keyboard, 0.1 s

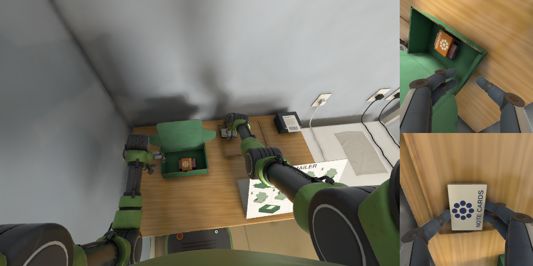R 171 965 576, -4 100 -1, 13 -1 -99, 56, tips 0 -35 145, 12 38 146, -12 36 147. L -210 858 339, 36 91 22, -77 42 -48, 35, tips 0 27 146, 12 -26 147, -12 -25 147. Base. Camera 986, 0 86 51, 100 0 0

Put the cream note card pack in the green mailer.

R> r2 x15 L> r2
